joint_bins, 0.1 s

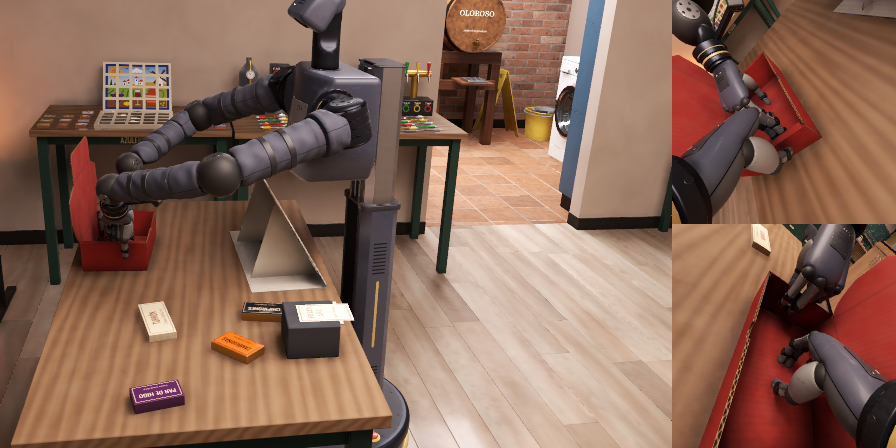R joints 61 43 -85 85 89 -39 -30, 551 -147 17, 1 1 -100, 46 89 1, 26, tips 16 30 123, 23 70 125, 6 71 125, -10 40 66, -21 39 60. L joints 74 15 -96 63 112 -56 -67, 556 -6 48, 5 6 -100, 21 98 7, 3, tips 17 -43 122, 23 -61 123, 6 -61 123, -10 -43 54, -22 -42 51. Torso joints 683. Base. Camera 679 1772 790, -34 -87 -35, -94 35 5

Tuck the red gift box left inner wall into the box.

128 128 128 128 128 128 128 73 127 127 128 128 128 128 128 128 128 128 128 128 128 128 128 129 127 127 128 127 127 129 0 128 129 129 128 127 128 129 127 128 128 128 128 128 128 128 128 128 128 128
